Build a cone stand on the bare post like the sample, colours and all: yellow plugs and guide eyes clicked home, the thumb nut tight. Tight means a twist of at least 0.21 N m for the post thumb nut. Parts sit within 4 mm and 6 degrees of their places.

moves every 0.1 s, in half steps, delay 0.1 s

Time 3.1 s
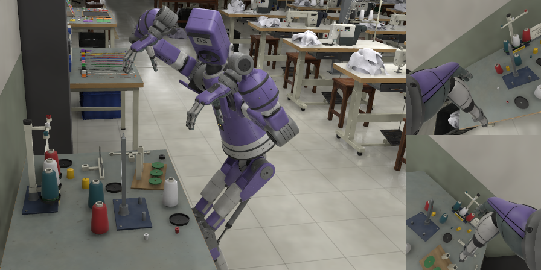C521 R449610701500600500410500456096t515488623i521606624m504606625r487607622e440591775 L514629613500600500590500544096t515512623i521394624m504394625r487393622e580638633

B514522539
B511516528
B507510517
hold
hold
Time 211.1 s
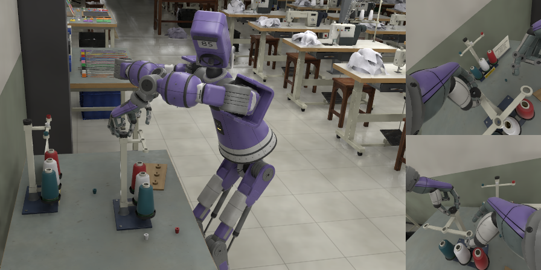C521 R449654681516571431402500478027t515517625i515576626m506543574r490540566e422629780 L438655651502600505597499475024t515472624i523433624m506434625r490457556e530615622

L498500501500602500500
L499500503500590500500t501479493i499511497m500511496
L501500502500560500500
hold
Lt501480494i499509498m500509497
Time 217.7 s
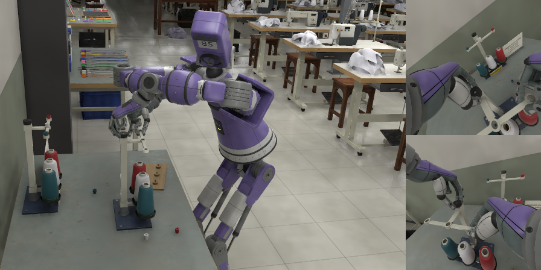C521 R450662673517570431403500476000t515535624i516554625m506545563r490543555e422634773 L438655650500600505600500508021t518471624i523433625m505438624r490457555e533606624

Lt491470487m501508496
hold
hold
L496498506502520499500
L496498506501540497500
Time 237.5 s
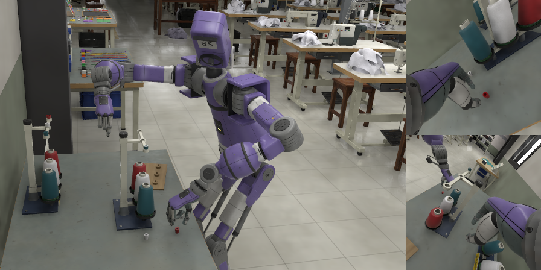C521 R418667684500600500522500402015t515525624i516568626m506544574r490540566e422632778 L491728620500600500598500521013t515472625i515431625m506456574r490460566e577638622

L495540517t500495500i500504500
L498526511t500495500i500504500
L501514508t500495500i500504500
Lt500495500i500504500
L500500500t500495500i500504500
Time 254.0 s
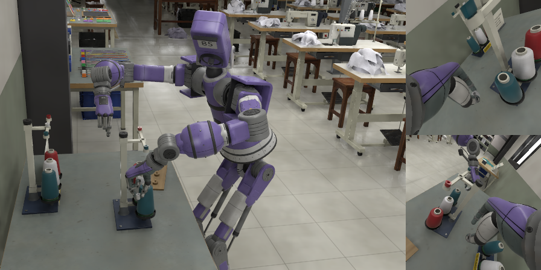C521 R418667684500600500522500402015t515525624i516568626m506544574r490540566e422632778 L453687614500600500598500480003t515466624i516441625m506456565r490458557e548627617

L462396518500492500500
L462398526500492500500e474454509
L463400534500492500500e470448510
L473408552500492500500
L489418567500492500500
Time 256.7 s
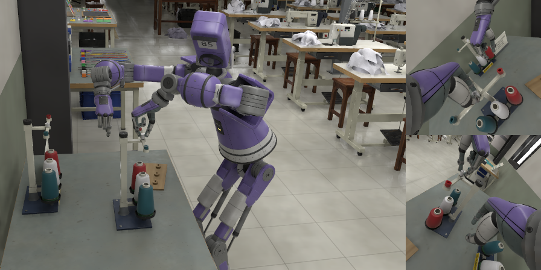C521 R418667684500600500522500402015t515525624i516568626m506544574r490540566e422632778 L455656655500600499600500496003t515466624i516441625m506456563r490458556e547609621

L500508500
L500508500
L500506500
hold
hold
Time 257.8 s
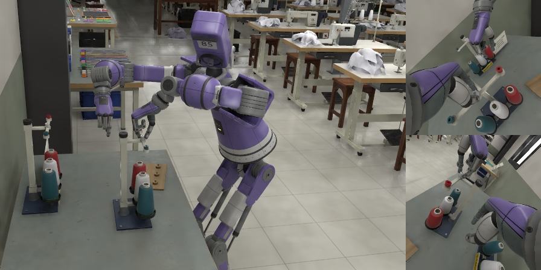C521 R418666684500600500522500402015t515525624i516568626m506544574r490540566e422632778 L455658655499600499600500496002t515465624i517441625m506455563r490457556e547610620

L500524500i505529486
L499524498
L501520497t505471487
L501514497
L501504497
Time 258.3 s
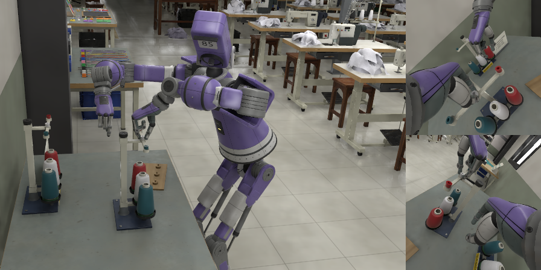C521 R419667684500600500522500402015t515525624i516568626m506544574r490540566e422632778 L455658655499600499600501496002t514465624i516442625m506455562r490457556e547611620

L499498498
L499492498
hold
hold
hold
hold
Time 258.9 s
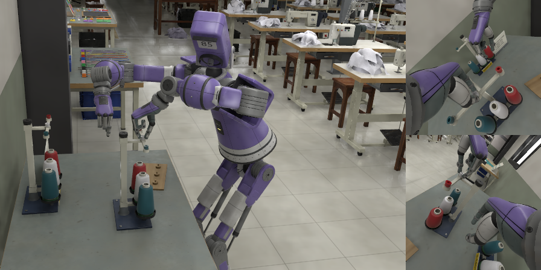C521 R418666684500600500522500402015t515525624i516568626m506544574r490540566e422632778 L455658655500600499600500496002t514466624i516442625m506455562r490457556e546610620

hold
L501492497t502485495i503515494
Lt499500500i500501500
L499492498t500501500i500499500
L500490500t500501500i499499500
L502482499t500501499i499498499
L504472499t500502500e504484505
L507448491t500508500i499492500m500501504r500502504e511478507
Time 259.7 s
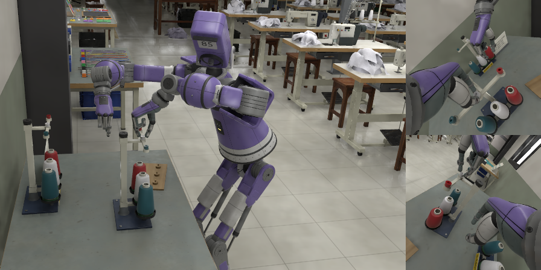C521 R418667684500600500522500402015t515525624i516568626m506544574r490540566e422632778 L455654654500600499600500496006t514468624i515439625m506455562r490457556e547609621

L513426483t501513500i500487500r500501505e514486504
L518408479t501513500i500486500m500501508r500501505e513494502
L521402480i500491500m500500505r500501505e504498501
L518412490502500499500m500500506r500501505
L512434498m500500504r500501504
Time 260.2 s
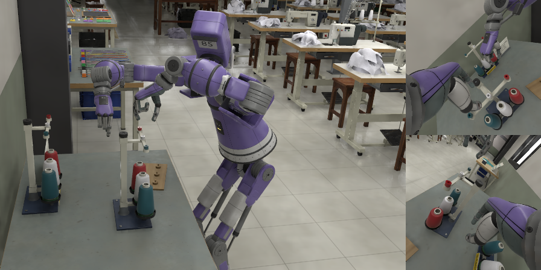C521 R418667684500600500522500402015t515525624i516568626m506544574r490540566e422632778 L459634650499600499600501496027t515482624i515424625m506456570r490459563e549606621

L512454479
L518470455m500500502e511512496
L518484447e514526491
L515494457e511518494
L505498477500500500500
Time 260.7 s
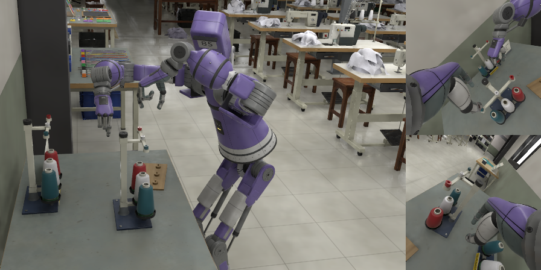C521 R419667684500600500522500402015t515525624i516568626m506544574r490540566e422632778 L463625643500600500600500496028t515483624i515424625m506457574r490460566e552608621

L502498493
hold
hold
hold
hold
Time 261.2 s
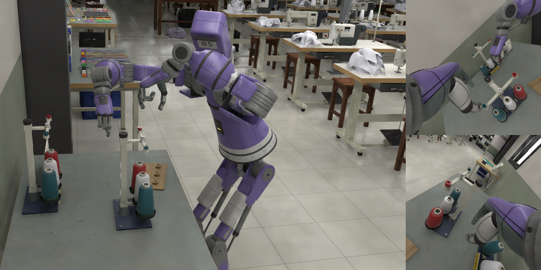C521 R418667684500600500522500402015t515525624i516568626m506544574r490540566e422632778 L463624641500600500600500496028t515483624i515424625m506456574r490460566e552608621

hold
hold
hold
hold
hold
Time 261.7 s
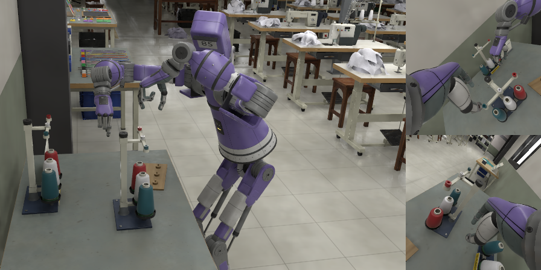C521 R418667684500600500522500402015t515525624i516568626m506544574r490540566e422632778 L463624641500600500600500496028t515483624i515424625m506456574r490460566e552608621

done
